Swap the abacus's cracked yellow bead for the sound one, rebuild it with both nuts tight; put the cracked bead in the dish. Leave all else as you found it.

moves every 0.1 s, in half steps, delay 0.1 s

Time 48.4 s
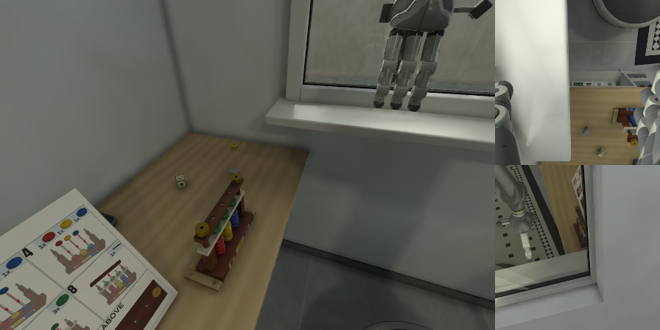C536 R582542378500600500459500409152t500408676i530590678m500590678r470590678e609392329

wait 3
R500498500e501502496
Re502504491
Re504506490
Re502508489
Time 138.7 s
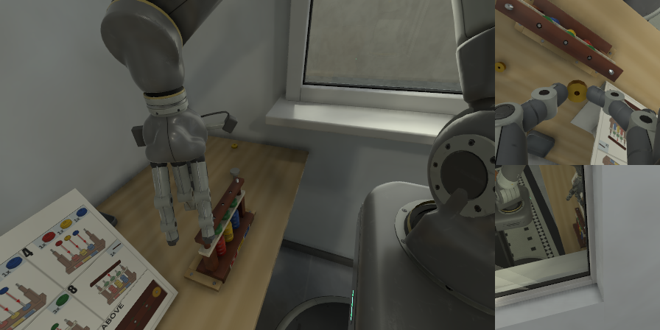C536 R469577335502600500502500400021t500476675i530607671m500520677r470596676e550454344

R480516549501562499500e478512513
R479520548500564500500
R477528547500564500500
R471536541501564499500
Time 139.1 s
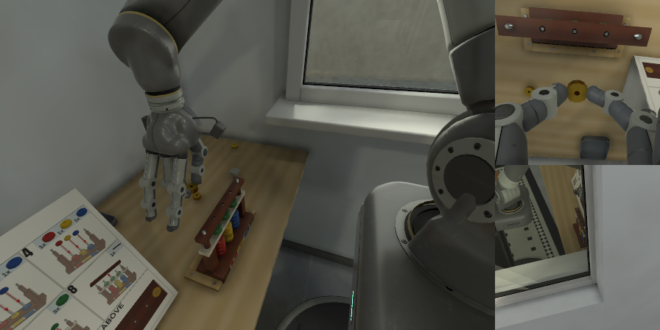C536 R464581346502600498454500411021t500476675i530607671m500520677r470596676e544458347

R465546533500562500500
R457562521501558501500
R449576508501554501500e436548526
R441582490503542503500e429554522
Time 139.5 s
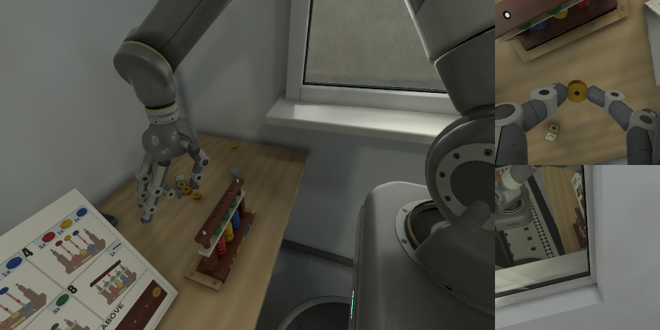C536 R456593352502600497419500441021t500476675i530607671m500520677r470596676e531467352

R441586479504530504500e424554513
R443582473504522504500
R447578472503516503500
R462564479503510503500
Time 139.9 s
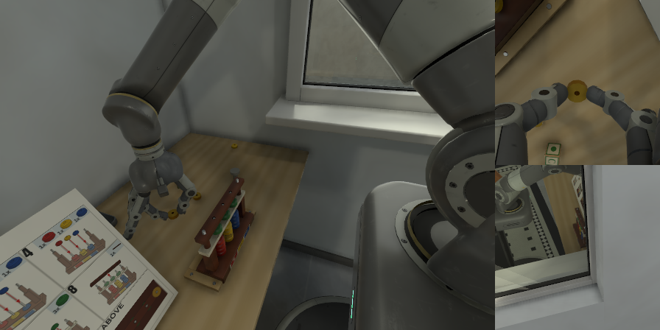C536 R443612348501600499408501462021t500476675i530607671m500520677r470596676e515479354

R479550487503506503500
R493534493
R497524497
R499512499
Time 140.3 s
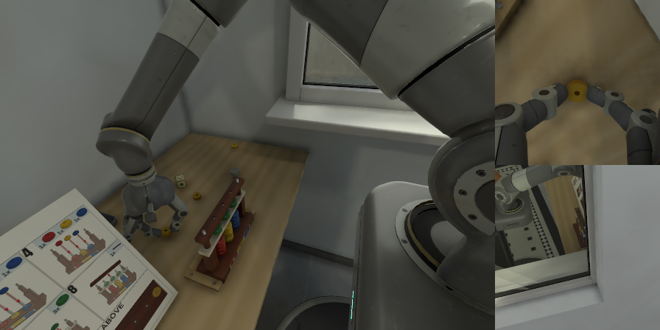C536 R439622346500600500406501466021t500476675i530607671m500520677r470596676e509484354

hold
hold
hold
Rt500506498m500492497r500499501
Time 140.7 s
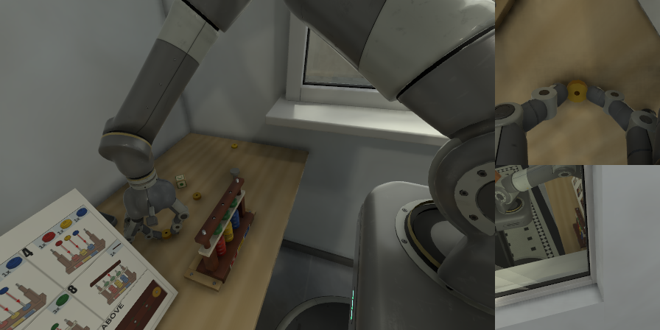C536 R439623346500600500406500465021t500476675i530607671m500521677r470596676e509484354

R500496500t500502499m500497499r500499500
Rt500499500m500501500r500500499
R500496500t500498500m500502500r500501500
R500490500t500497500m500503500r500501500
R500480500t500495500m500504500
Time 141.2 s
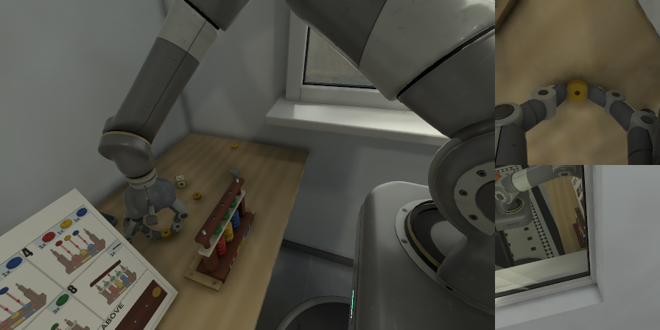C536 R439622346500600500406500465025t500475675i530607671m500523678r470596675e509483353

R501462499i500508494m500505500r500514493
R500448497t500496500r500519489e524474497
R500452500i500509493m500503500r500521486e521478497
R501470501i500511491r500513490
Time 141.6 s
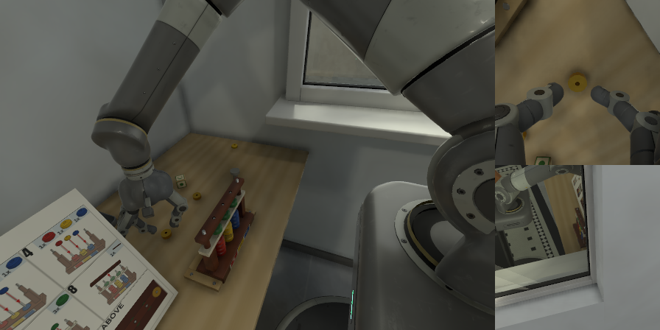C536 R439613346500600501406500465035t500470675i530613666m500528678r470611668e513478352

R499486499i500509492r500510492
Ri500507494r500506495
R500500500r500504497
Rr500502498
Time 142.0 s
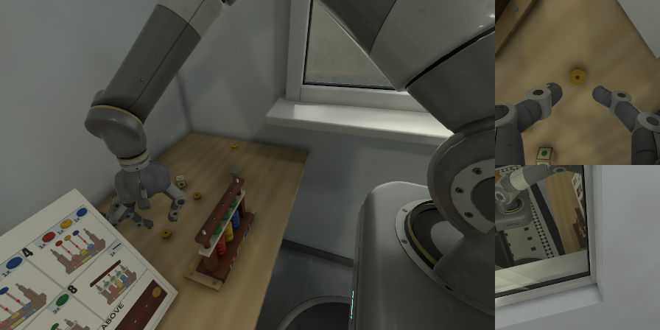C536 R439611346500600500406500465037t500469675i530624657m500529678r470624658e514477352

Rt500499501
Rt500491504i500495504m500509503r500496504
Rt500471507i500485512m500527506r500485511
Rt500453503i500474517m500548503r500474517
Rt500449497i500472516m500548497r500473516
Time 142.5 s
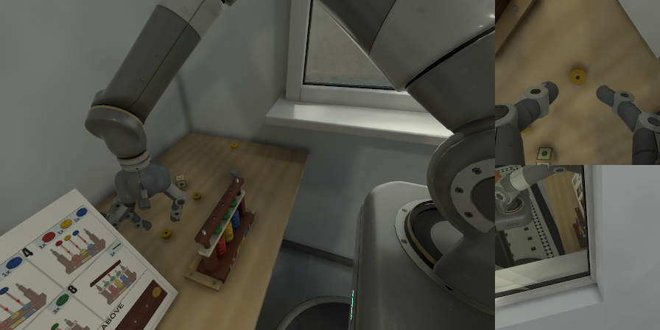C536 R439611346500600500406500465072t500452681i530615664m500547683r470615665e514477352

Rt500465494i500480510m500530495r500481510
Rt500480495m500517496
Rt500490496m500508498
Rt500496498
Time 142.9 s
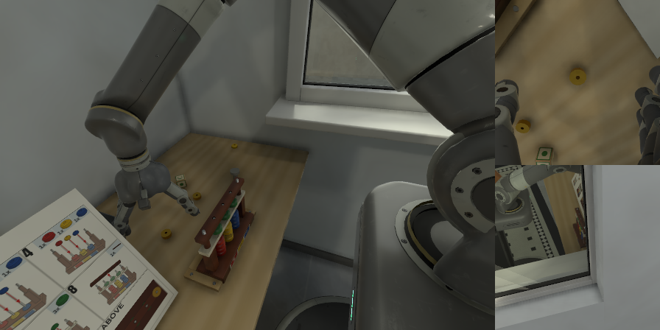C536 R439611346500600500406500465152t500410677i530592677m500589679r470592678e514477352

R500498500t500503499i500495501m500496500r500495501
R500490500500502500500t500511499i500487500m500488499r500487500
R500478500500504500500t500511500i500488500
R501458501499508501500t500510499i500489499m500490499r500490499
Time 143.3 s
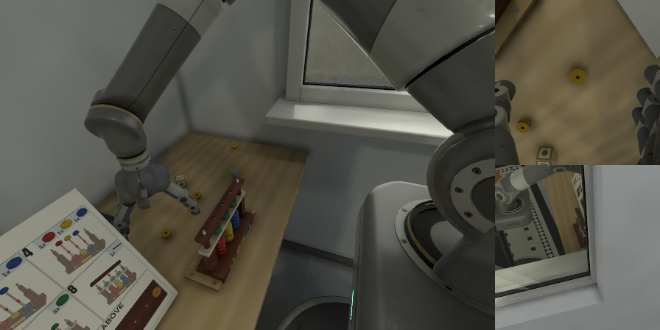C536 R439609346500600500406500466142t500416677i530581679m500581679r470581679e515476351

R504440501499514501500t500508500i500489500m500488500r500489500
R514422499499522501500t500506499i500488500m500487500r500488500
R527410497499526501500t500506500i500488500m500488500r500488500
R552416499500532503500t500507500i500488500m500488500r500489500e570434466
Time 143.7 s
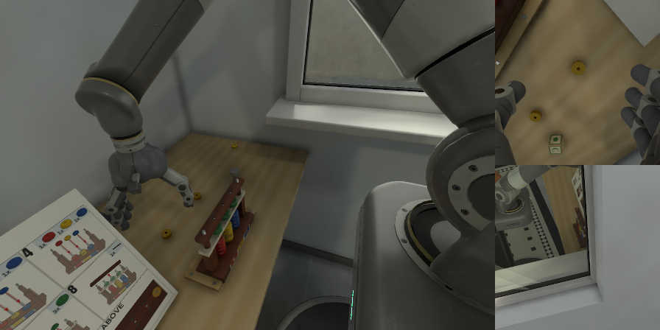C536 R441595346498600500402498479118t500425676i530567678m500567678r470568678e524465346

R575434497500538503500t500508500i500488500m500488500r500488500
R592458496497540503500t500509500i500488500m500488500r500488500
R602478494497538503500t500510500i500488500m500488500r500488500
R604494494499536501500t500510500i500488500m500488500r500488500
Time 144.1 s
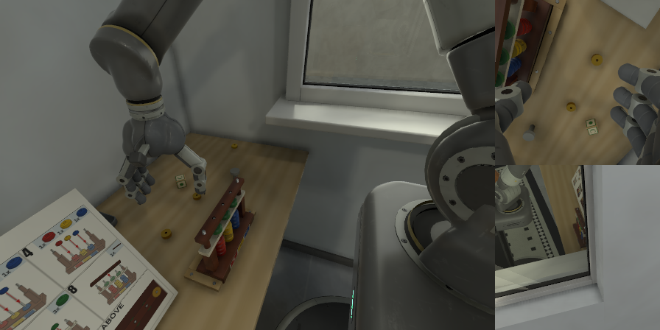C536 R458582345495600501400495507096t500433676i530552678m500552678r470553678e541450335

R603500496500534500500t500511500i500488500m500488500r500488500
R588500495500528500500t500511500i500488500m500488500r500488500
R571500496499522501500t500511500i500489500m500490500r500488500
R548500497500516500500t500511500i500495500m500495500r500495500
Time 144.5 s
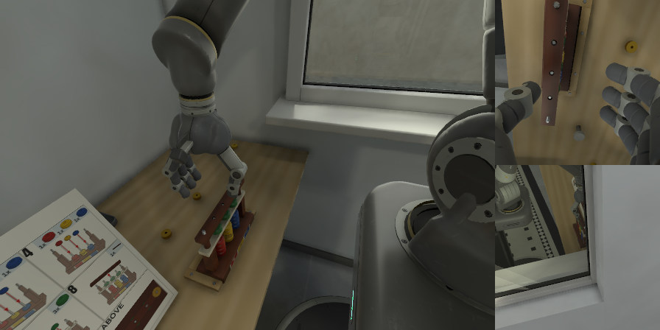C536 R479581344494600502405493530069t500445676i530538678m500538678r470539678e552442322

R528500498500510500500t500511500i500496500m500496500r500496500e515492484
R511500499t500512500m500498500r500498500e508498497
Rt500512500e501502501
Rt500502499i500498500m500498500r500497500
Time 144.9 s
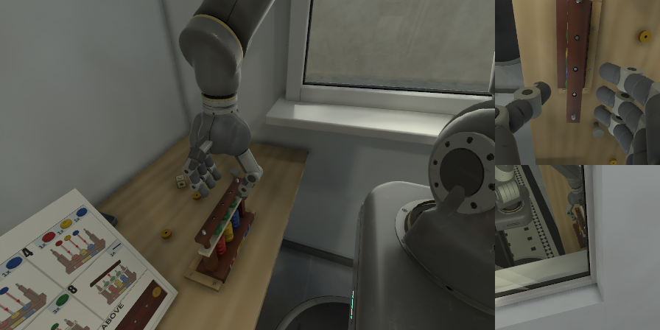C536 R484582344493600503407493536052t500458676i530533678m500533678r470533678e554441319

Rt500503499i500499500m500499500r500499500
R500502500t500503499r500499500
R501510501i500501500m500501500r500501500
R499522501t500502500i500499500m500499500r500499500
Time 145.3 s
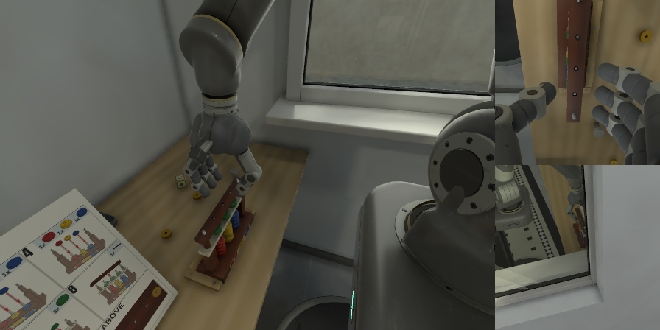C536 R484582344493600503407493536046t500463675i530532678m500532678r470532678e553442320

R499542501t500505499i500498499m500497499r500498499
R499560501t500502500i500501500m500501500r500501500
R500566500r500501500
R501562499
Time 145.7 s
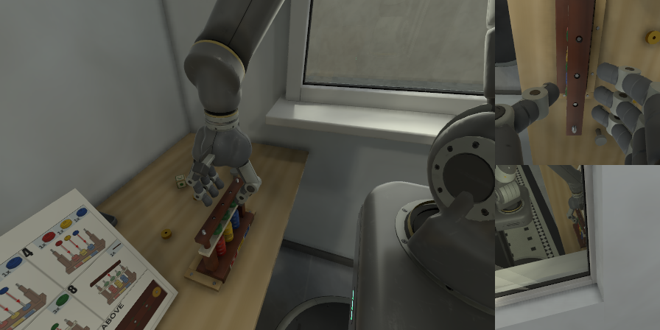C536 R484592344494600502407493536042t500466675i530531678m500531678r470531678e547447330

R501546499m500501500
R500528500
R500512500
hold
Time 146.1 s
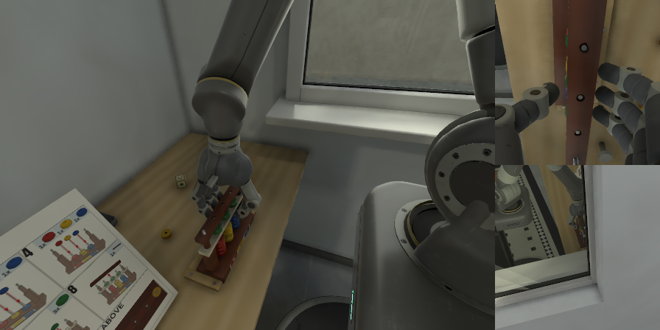C536 R484602344493600502407493536044t500466675i530532678m500533678r470532678e542450334

hold
R501500501
hold
Rt500507500i500492500m500492500r500492500
Rt500511500i500488500m500489500r500488500
